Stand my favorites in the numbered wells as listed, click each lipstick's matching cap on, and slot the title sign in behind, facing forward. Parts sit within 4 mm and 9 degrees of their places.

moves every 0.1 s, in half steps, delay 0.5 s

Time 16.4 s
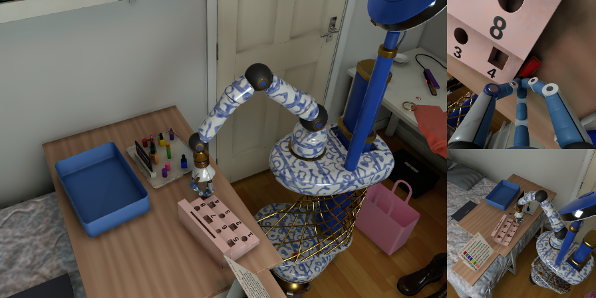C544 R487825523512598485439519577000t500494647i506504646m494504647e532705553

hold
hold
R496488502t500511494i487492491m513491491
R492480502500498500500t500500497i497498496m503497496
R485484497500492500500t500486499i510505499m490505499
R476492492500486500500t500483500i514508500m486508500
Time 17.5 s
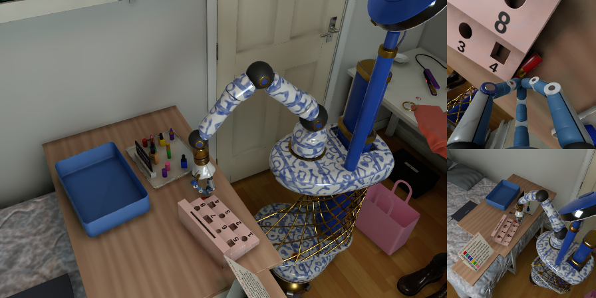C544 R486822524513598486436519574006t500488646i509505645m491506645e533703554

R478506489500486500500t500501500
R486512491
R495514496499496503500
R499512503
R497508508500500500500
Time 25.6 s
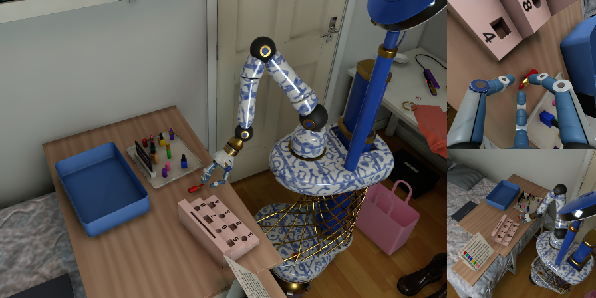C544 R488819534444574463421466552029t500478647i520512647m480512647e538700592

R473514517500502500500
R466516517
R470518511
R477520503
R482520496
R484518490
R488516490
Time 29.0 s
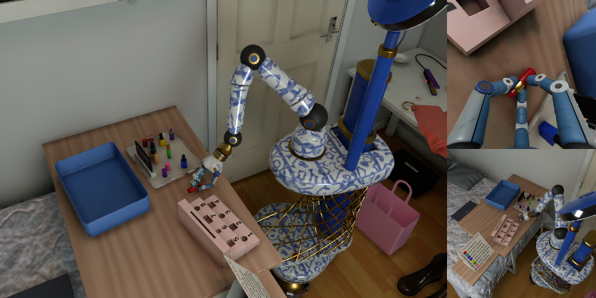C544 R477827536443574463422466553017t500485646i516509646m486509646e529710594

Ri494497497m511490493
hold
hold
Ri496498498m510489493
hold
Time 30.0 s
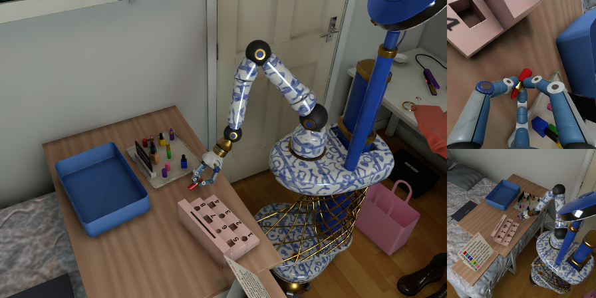C544 R477821536444574464422466552012t500486646i510506644m487509646e534704593

R526448468524462512500t499509496i501500500
R535474459534448518500t499509496m509489494
R537488454538442521500t499510495i499499499m510488493
R538492456538442521500t499511494i498499499m511488492
R539494457537442519500t499511494
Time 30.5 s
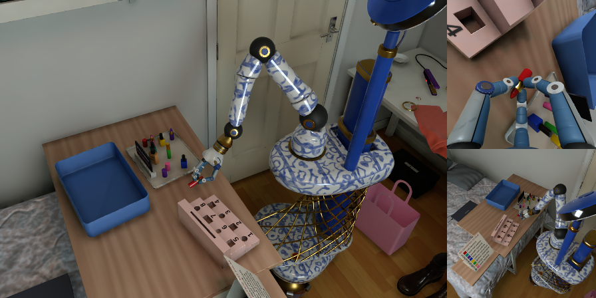C544 R477815535444574464421465550012t500486646i510506645m486508646e539699591

R538494456537442519500t499510495m510488493
R536492457537442519500t499510495i499499500
R536492457538442521500
R537494454538440521500
R538494451536442522500
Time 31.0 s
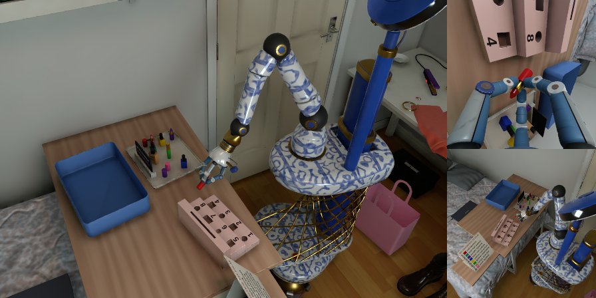C544 R487807525449577461418443498012t500486646i510506645m486508646e549689577

R539494448536442522500
R539494448533440521500
R538496447533438521500
R535496446532438522500
R533496447530440523500
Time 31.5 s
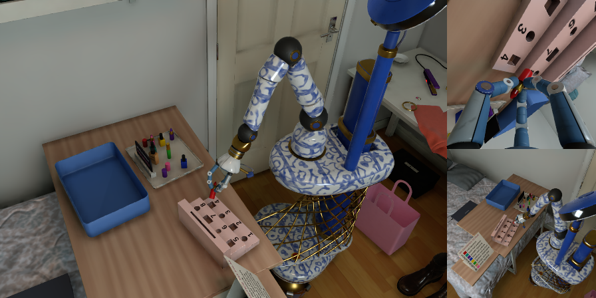C544 R497806513455581462448441438012t500486646i510506645m486508646e557685563

R531498448530438523500
R530500449530438523500
R530500449528438524500
R531498450528438524500
R531498450530438523500
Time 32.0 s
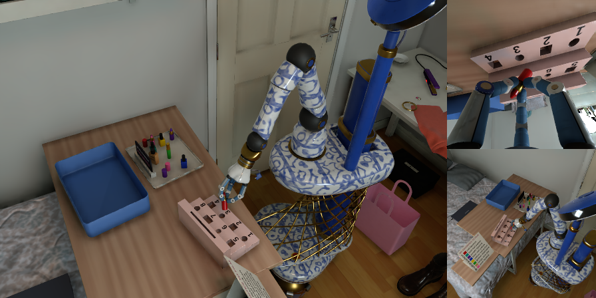C544 R507805499459583463505462408012t500486646i510506645m486508646e566683550

R530498449528438524500
R530502449527440522500
R528516454526448520500
R523528461520456517500
R513534477512474510500
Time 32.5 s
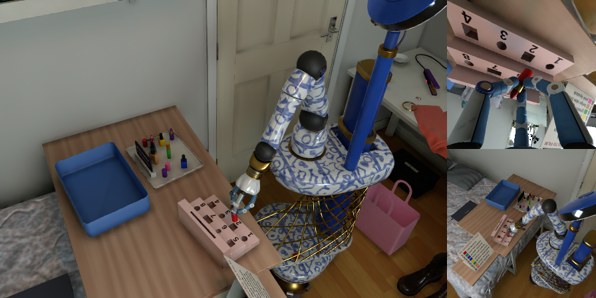C544 R516804485462584463562494422012t500486646i510506645m486508646e574684540

R503530492t499509496i501500500m508490494
R502516499t499507497m507491495
R501506502t499507497
Rt499508496m508491494
Rt499509496i501500501
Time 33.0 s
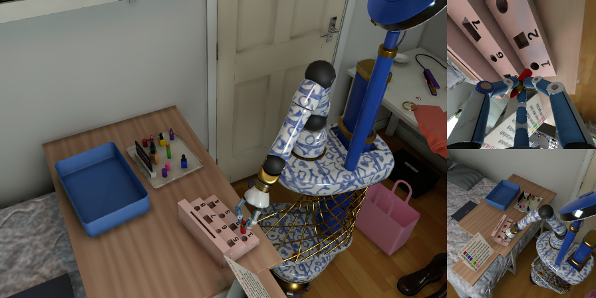C544 R523808473464586464591523465012t500486646i510506645m486508646e579688530

R500498500
hold
hold
hold
R504506500497500504500
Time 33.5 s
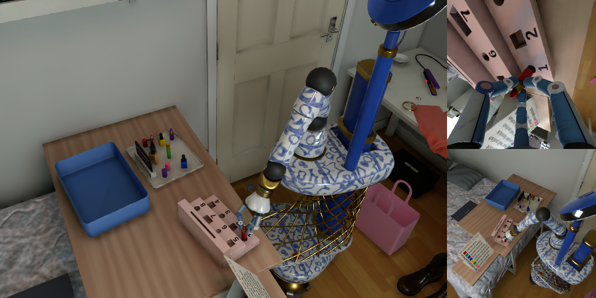C544 R524812472464586464592525469013t500485646i511506645m486508646e579690526

R506512499497500506500
R504512500498500505500
R501512502
R499514503
R500516500
R502510499
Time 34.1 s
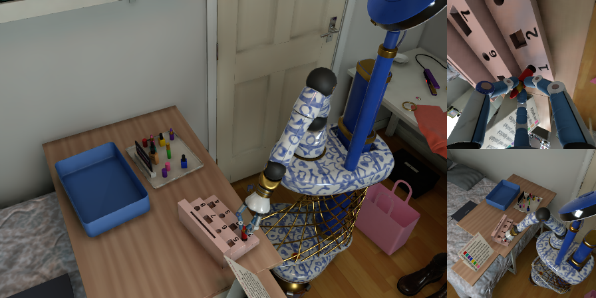C544 R524812472463586464591526468013t500486646i512507646m486509646e580691525

hold
R500500500
hold
hold
R500506500
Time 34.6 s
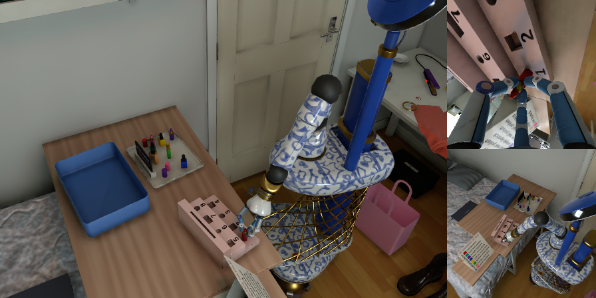C544 R525816472461585463591528468013t500486646i512507646m486509646e583694520

R500514500
R500518500
R500514500t499508496i499501499m508490495
R500508500
hold
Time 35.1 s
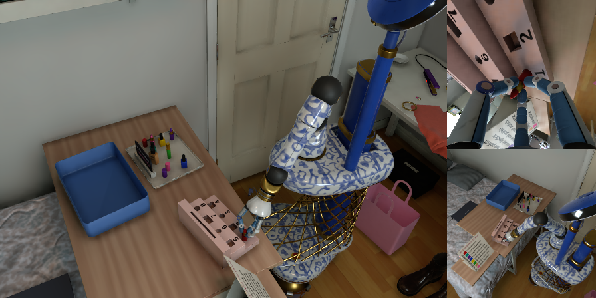C544 R525817472461585463591528468013t500486646i512507646m486509646e583694520

R500500500
hold
Rt499506497m506493496
Rt500502499m502497499
Rt500499500i501500500m499500500
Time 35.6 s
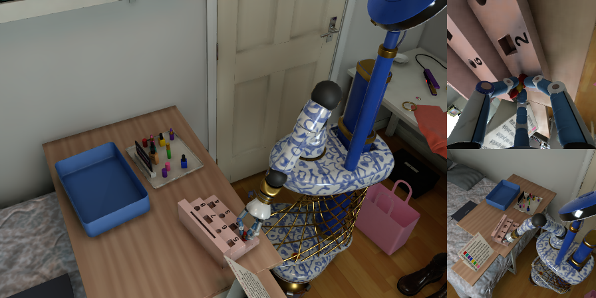C544 R524820472461585463591528468013t500486646i512507645m486509646e583696517

Rt500499500i502501500m499501500
Rt500498500m498501500
Rt500498500i503502500m498501500
Rt500498500i502501500m498501500
hold
Rt500498500i502501501m499500500
Rt500498500i502501501
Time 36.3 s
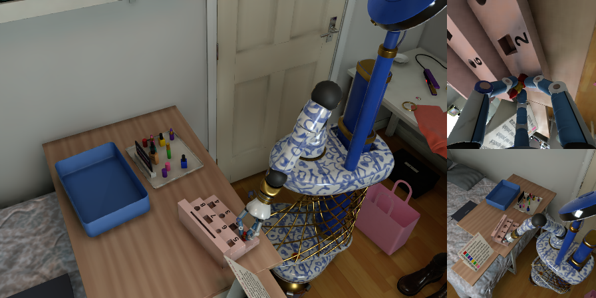C544 R525820472461585463591528468016t500484646i512508645m485510646e583696517

Rt500498500i503501501
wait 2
R500488500
R499472503t500497500i503502500m497501500
R495446507497504499500
R488430515494512497500t500497500
R472442537484530490500
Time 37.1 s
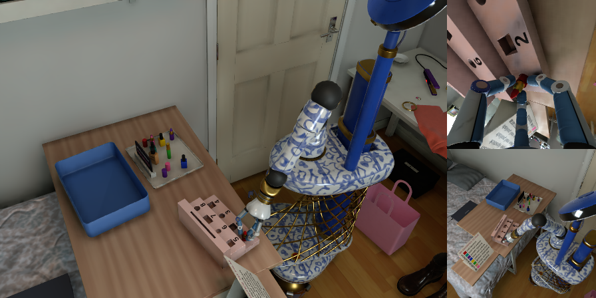C544 R524820471461585463591528468024t500480646i517510646m483511646e583696517

R456462554476548483500
R451482562470556482500
R451492562469560480500
R453498561469560480500
R453498558469560480500
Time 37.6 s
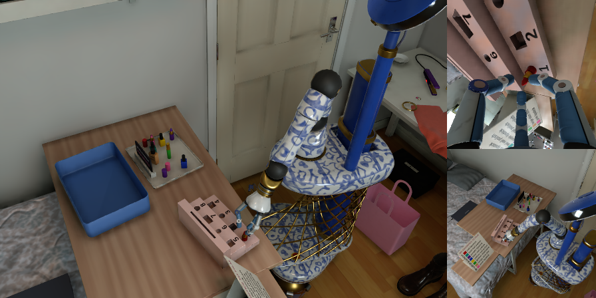C544 R523810473461584463590526464030t500477646i520512646m480511646e583690526

R457498556468560481500
R458498553468560481500
R458498553469560480500
R458496553469560480500
R458496553469560480500
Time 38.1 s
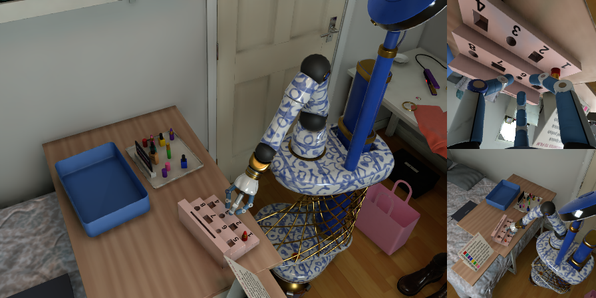C544 R511804488456581462562497421031t500476647i520512646m480512646e575685538

R456498554469560480500
R455498557468560481500
R455496557468560481500
R453496561469560480500
R449496562468558483500
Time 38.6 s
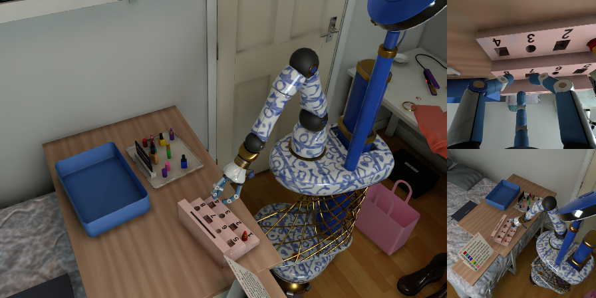C544 R499804503450579465506463407031t500476647i520512646m480512646e567684546

R447498568468558483500
R444496570467560483500
R444496570468560485500
R446496569466560486500
R449498567466560486500
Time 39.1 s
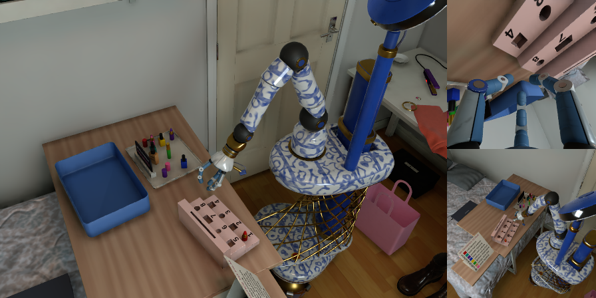C544 R486803519447580471450443435031t500476647i520512646m480512646e559685556

R452496563467560488500
R453496558468562490500
R455496557465562489500
R456496554466560491500
R457498556468560490500
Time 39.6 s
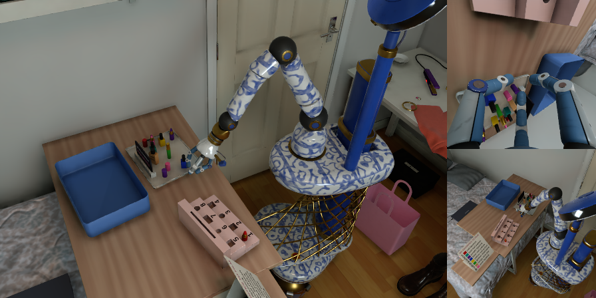C544 R471802537445580477419442492031t500476647i520512646m480512646e552687569

R457498552468560490500
R457496552465562489500
R458496553465562489500
R458496553468560490500
R456496554468560490500
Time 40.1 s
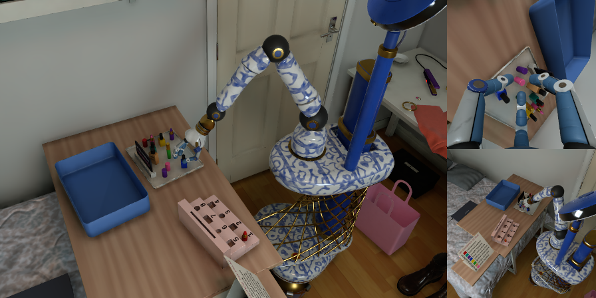C544 R458801553443580484427459555031t500476647i520512646m480512646e547690577

R453496558468560490500
R451496562467560488500
R449498562468558490500
R454512555473552491500
R463528546478540493500
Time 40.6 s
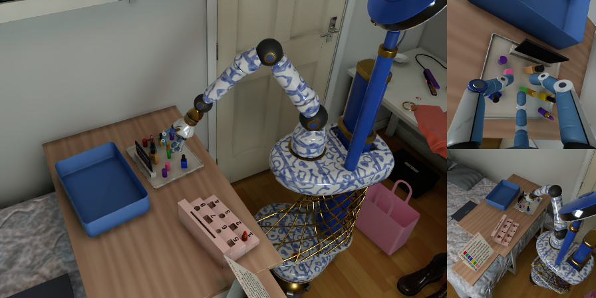C544 R446801568445583490469490595031t500476647i520512646m480512646e541694576

R478534527487522497500
R494528510
R501516502
R501506497500500500500
hold
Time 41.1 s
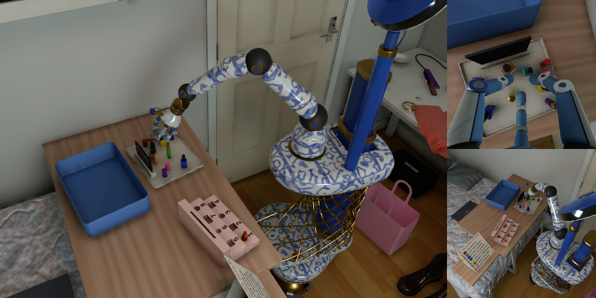C544 R433801584450586494523520595031t500476647i520512646m480512646e531702573

hold
hold
R494510501
R487520500t500502500i499499500m501500500
R481532498t500503499i497498499m503498499
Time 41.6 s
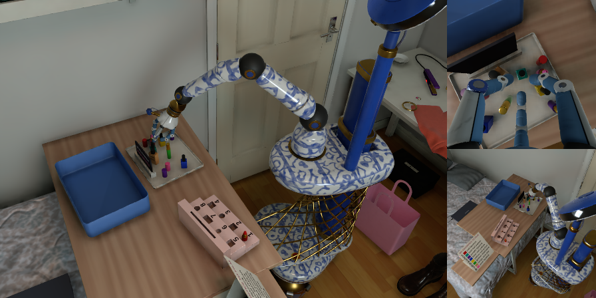C544 R431807587450587494532525591031t500476647i520512646m480512646e527707574

R478536498t500502500i500499500m501499500
R481534498t500501500i500499500
R486526498t500505498i495497498m505497498
R493514499t500499500i500500501m500501500
Rt500503499i496498499m505498499
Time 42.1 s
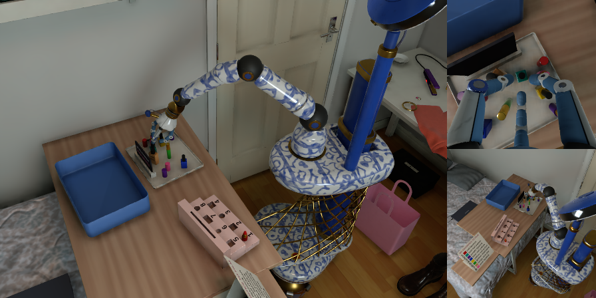C544 R429810587451587494532525591030t500477646i520512646m480512646e525709575

Rt500499502i501501502m499501502
Rt500501500i499499500m501499500
Rt500504498i494497497m506496497
Rt500510496i487493494m512493494
Rt500511495i486492493m513493493
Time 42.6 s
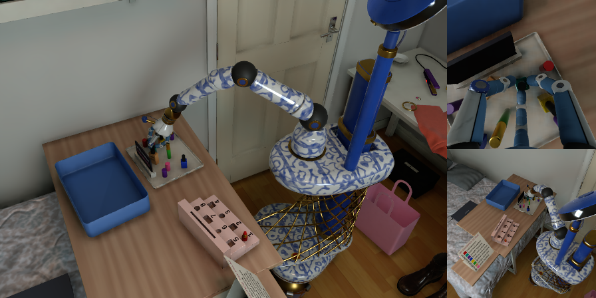C544 R425817586451587494532525591023t500480645i517510645m483510645e521716575

Rt500508497i490494495m509495495
hold
Rm508495496
hold
hold
hold
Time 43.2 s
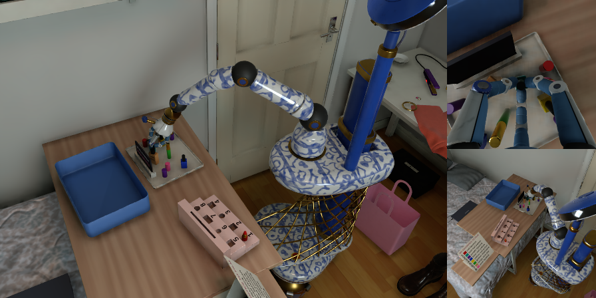C544 R425817587450587494532525591011t500485644i512507644m489506643e521716575

hold
hold
R498488501
R498472501
R499444498
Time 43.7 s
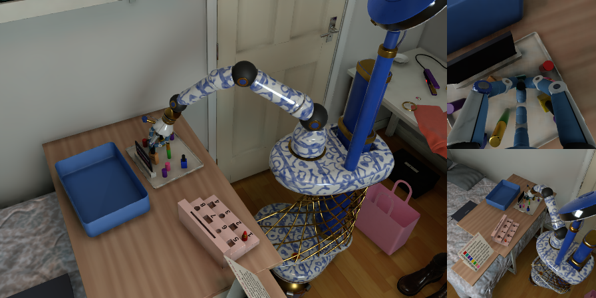C544 R425817587451587494532525591011t500485644i511507644m489506644e521716575

R504422495
R513410486501498502500
R524408472500498504500i492493496m508496496
R540426455499496507500
R555450437497494508500
R563476427498494510500
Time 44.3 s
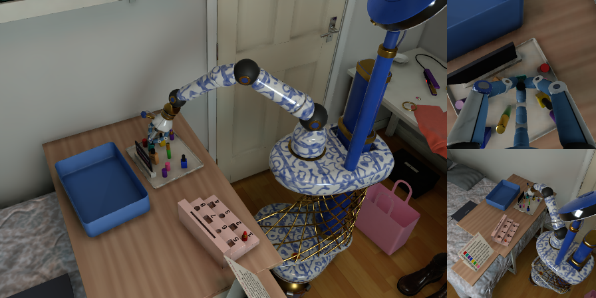C544 R425809586450587493532525591010t500485645i511507644m489506644e523713574

R568496422498494510500
R568508422498492510500
R568512422498492510500
R568514422497492508500
R568514422497492506500
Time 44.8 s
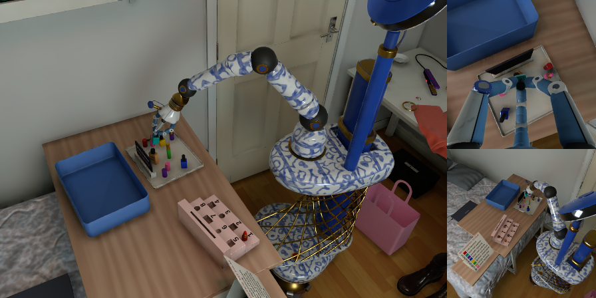C544 R435790575445583491527528592010t500485645i511506644m490506644e536697569

R566512423498492505500
R567512420499492503500
R569512419500492500500
R569512419499492498500
R567510420500492496500
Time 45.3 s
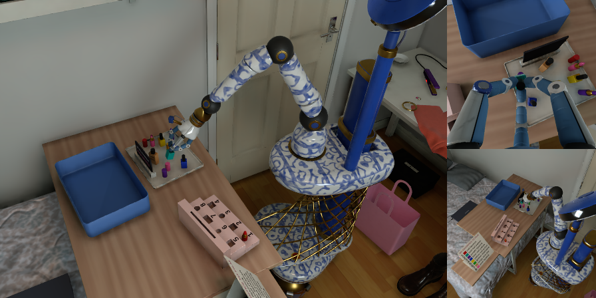C544 R454792553438577486518531593010t500485645i511506644m490506644e550688571

R565510421502492495500
R566510419503492492500t500508496i492493494
R567512420503492489500
R567510420504492487500
R565510421505494484500
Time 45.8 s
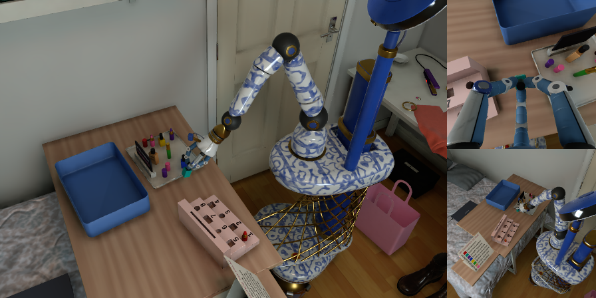C544 R472795532438576482511532594010t500485645i511506644m490506644e555685572

R566510419505494484500
R567512420505492484500
R567512420505492484500
R566514423505494484500
R557522432503494485500
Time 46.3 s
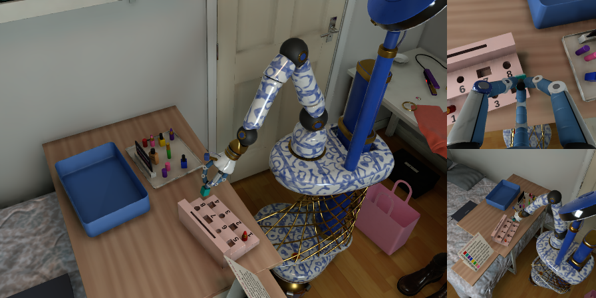C544 R491798511446582481507527596010t500485645i511506644m490506644e561683560

R546530445503494487500
R526532468
R511530487
R501516497499500498500
hold
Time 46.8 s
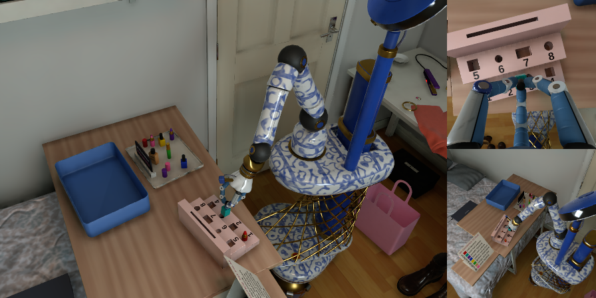C544 R509802489460590483505521598010t500485645i511506644m490506644e559686552

hold
hold
R501500502i493492495m507496496
hold
hold
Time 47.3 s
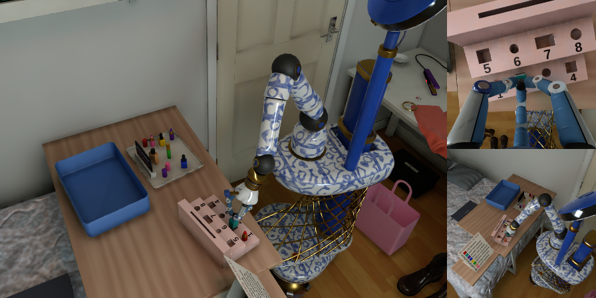C544 R514809484464592483504520598010t500485645i511506644m490506644e553690546

hold
R497502499501498497500
R496506500502496495500
R496510500
R498514501502498499500
R500514500
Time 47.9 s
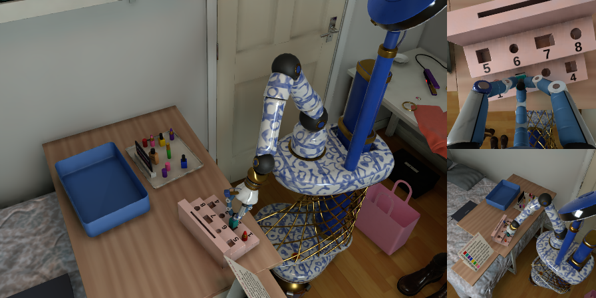C544 R514809484464592483504520598010t500485645i512506644m490506644e553690546

R500514500
hold
R501504502
hold
hold
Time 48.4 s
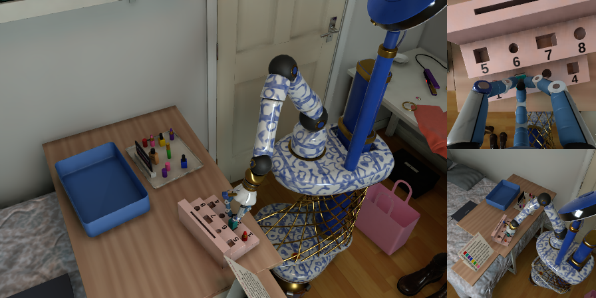C544 R513811484467593483502518598010t500485645i512506644m490506644e551692546

R500506500
R500514500
R499516498
R500514500
R500508500
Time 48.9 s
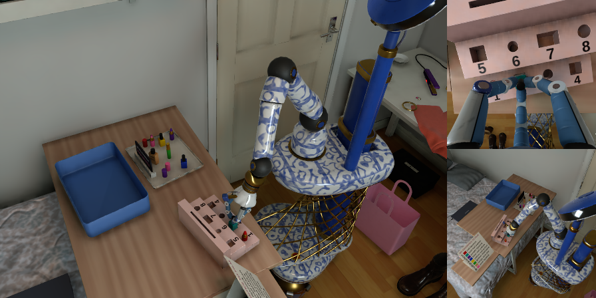C544 R513813484467593483502518598010t500485645i512506644m490506644e550692544

Rt500509496m506496497
R500500500
hold
Rt500507497i494495497m504497498
Rt500502499i498498499m501499499
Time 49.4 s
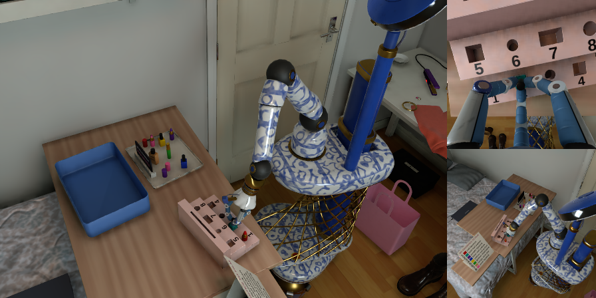C544 R513816484467593483502518598010t500485645i512506644m490506644e549694542

Rt500499500i501500500m499500500
Rt500499500i501500500m499501500
Rt500498500i501501500m498501500
Rt500498500i501501500m498501500
hold
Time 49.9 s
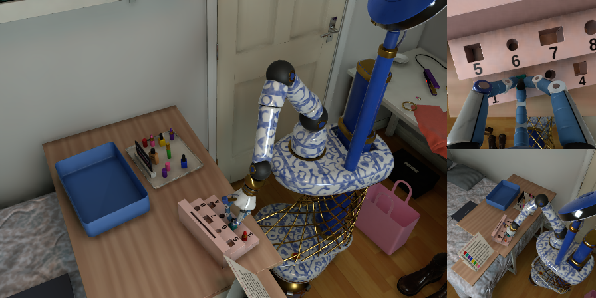C544 R513816484467593483502518598011t500485645i512506644m490506644e549694542

hold
Rt500499500i502501500m497502501
Rt500498501i504502501m496503502
Rt500497501i504503502m495503502
hold
Ri502502501
R500498500m498501501
R500488500
R498472505t500496500i503502500m496502500
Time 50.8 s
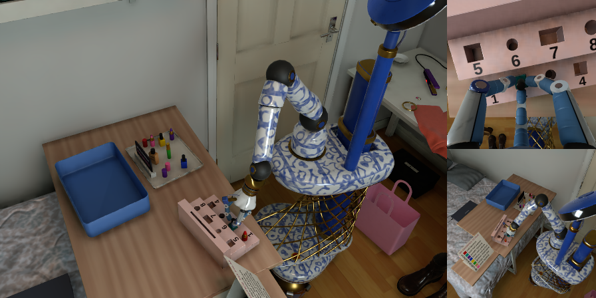C544 R513817484467593483502518598019t500481645i515508645m485508645e549694542

R490454521498504501500t500495500i505503500m495503500
R480442540497506504500
R468456564499508507500
R458480585498512510500
R452494595497514511500
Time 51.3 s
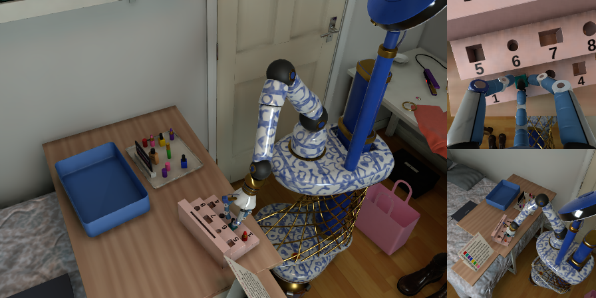C544 R513815484467593483502518598027t500478646i519511646m481511647e549694543

R452498599497514511500
R453500596497514513500
R455500595499514512500
R453498596498514510500
R451498597497514508500
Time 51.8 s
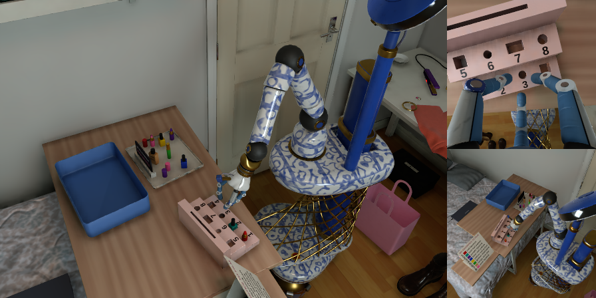C544 R505805499460590484508521597038t500474646i523514646m477513647e557686553

R453498596499514507500
R452498595498512505500
R452498595499512503500
R451498597499514503500
R450498596500514500500
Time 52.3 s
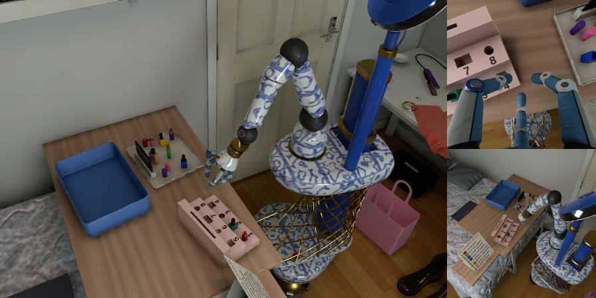C544 R492805526450586487518525595038t500473646i524514646m476514647e561683560

R450496596501514497500
R452496595501514497500
R452496595500512496500
R450498596501512493500
R449496594500514491500
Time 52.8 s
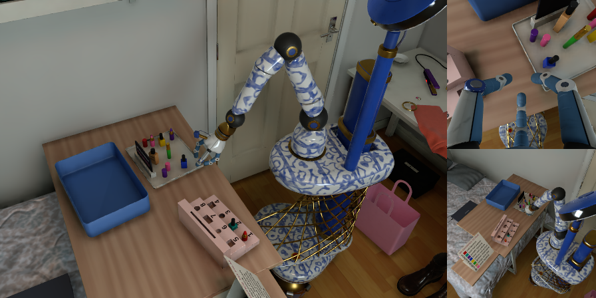C544 R478804552446584492529528592038t500473646i524514646m476514647e557684571

R451496593502514490500
R451496597502514490500
R452498595502514490500
R452500595502514490500
R456514581501512493500
